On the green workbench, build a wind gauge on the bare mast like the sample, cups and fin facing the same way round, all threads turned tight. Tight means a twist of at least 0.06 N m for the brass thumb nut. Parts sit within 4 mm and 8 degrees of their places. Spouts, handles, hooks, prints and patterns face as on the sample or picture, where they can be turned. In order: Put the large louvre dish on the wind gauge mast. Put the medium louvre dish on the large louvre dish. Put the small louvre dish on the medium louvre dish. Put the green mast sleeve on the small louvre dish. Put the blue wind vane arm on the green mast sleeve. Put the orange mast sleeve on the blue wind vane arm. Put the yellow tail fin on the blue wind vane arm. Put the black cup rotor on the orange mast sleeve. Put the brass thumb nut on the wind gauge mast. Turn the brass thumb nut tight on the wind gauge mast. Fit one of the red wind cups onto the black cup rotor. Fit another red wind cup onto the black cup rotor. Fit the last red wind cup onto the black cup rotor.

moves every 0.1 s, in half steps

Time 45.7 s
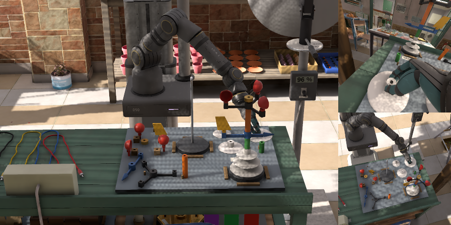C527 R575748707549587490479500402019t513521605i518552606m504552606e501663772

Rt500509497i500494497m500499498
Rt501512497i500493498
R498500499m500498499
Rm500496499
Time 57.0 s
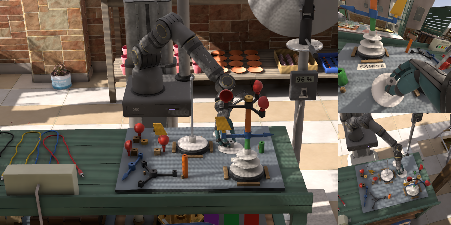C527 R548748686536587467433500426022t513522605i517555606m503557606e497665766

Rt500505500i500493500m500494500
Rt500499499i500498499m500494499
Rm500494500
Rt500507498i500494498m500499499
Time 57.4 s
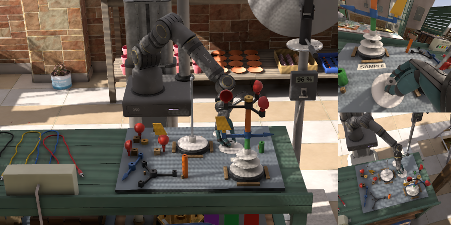C527 R548748686537587467433500426019t513520605i518553606m503551606e497665766

R500494500t500513497i500492498
R500486500t500514498m501500499
R500472500t501512498i500492498m501498499
R498456499i499491498
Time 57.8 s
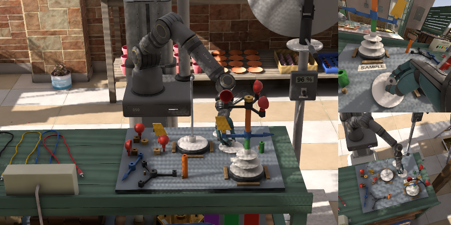C527 R548746686537587467433500426017t512523605i518553606m504552605e496665766

R499436502m500496499
R501412504502502501500t502511497
R504390508502504501500i499490497m500497499
R504372508503506503500t503512497
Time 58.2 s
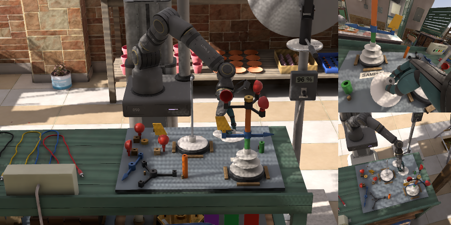C527 R549734687536587467432500426016t512523605i518553606m504550605e494660769

R499362508503506503500m500499499
R495358509505508504500
R491358510505510504500i500489496
R484360510505512504500t502513496i500488496
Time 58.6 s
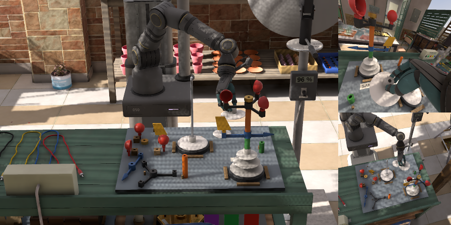C527 R548712688533588467429500429015t513523605i518553606m504550604e491656774

R474362510505514504500m500498499
R465362510505516504500
R451368508505518504500t503513497
R437376507503518503500
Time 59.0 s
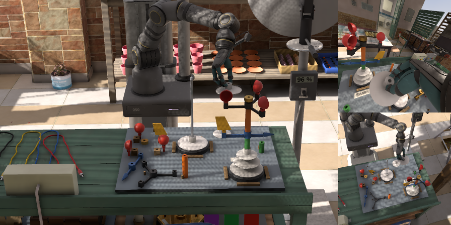C527 R544689690528590467424500435015t512524604i519552606m503549604e490654777

R419392503501516503500
R403412502499514502500
R392440497500512500500
R386472495500510500500
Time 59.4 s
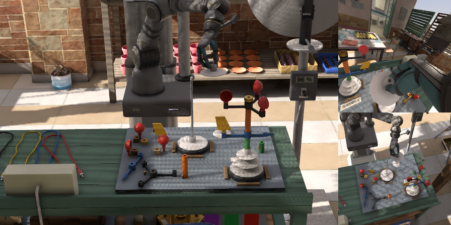C527 R530674690525590465419500442015t513524605i519552606m503549604e486651780

R396498492500508500500
R419516491
R447522494500504500500
R472522495t504513496i498488496m500499500
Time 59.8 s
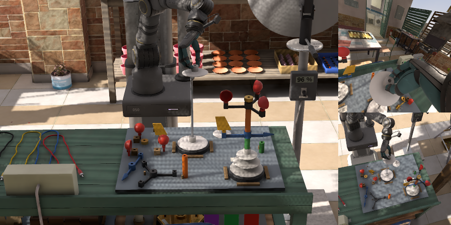C527 R515675689523590464417500445015t513524605i519552606m503549604e480648785

R486516498
hold
hold
hold
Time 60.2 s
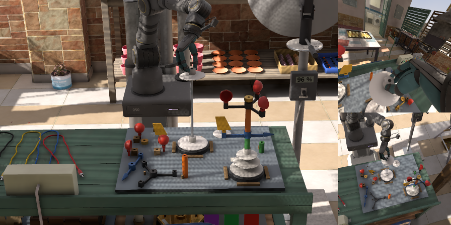C527 R514677689523590464416500445015t514523605i518553606m503549604e480647786

hold
hold
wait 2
R497500503506500506500
R496500507512500510500
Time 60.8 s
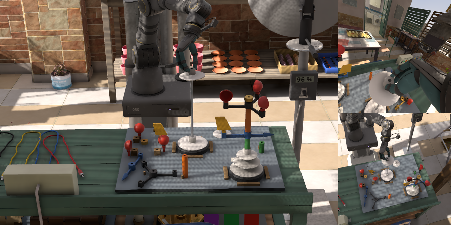C527 R514677689522591465416499446015t514523605i518553606m503549604e480648786

R496500505512500510500
R497502503
R497504501
R497508501
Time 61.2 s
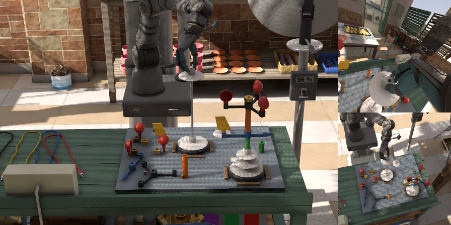C527 R513678690518593469416498445015t514523605i518553606m503549604e481648784

R498512499t501513497
R496516499
R496522499
R498530499
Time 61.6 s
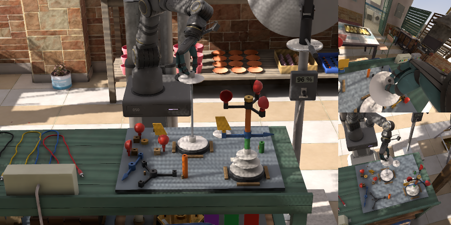C527 R513681690518593469416498445015t513523605i518552606m503549604e480648784

R498552499
R498576499
R499610497
R498624499e495504490
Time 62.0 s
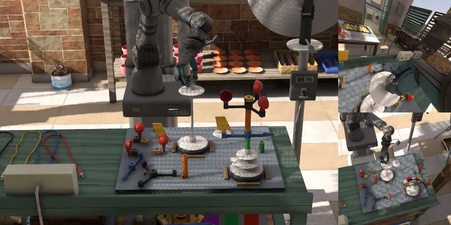C527 R513693690518593469416498445015t513523605i518553606m503549604e480648785

R497636501
R497642501
R498644499
R497642501
